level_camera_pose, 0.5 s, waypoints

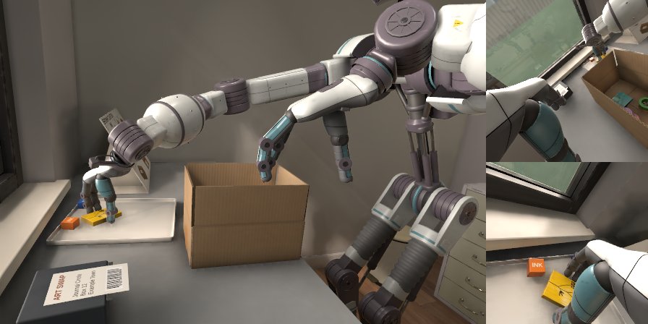R -378 371 773, -1 100 2, -83 -1 56, 66, tips 21 13 153, 30 100 155, 6 100 155. L 120 133 490, -1 100 1, 100 1 6, 119, tips 21 14 152, 30 -130 154, 6 -130 155. Base. Camera 1177, 2 25 97, 100 -7 0
R406593443499600502417499556066t500500500i500500500m500500500 L530533373499600501600501506119t500500500i500500500m500500500 B500500500

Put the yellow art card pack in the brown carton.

R406593443499600502417499556051t500507500i500490500m500492500
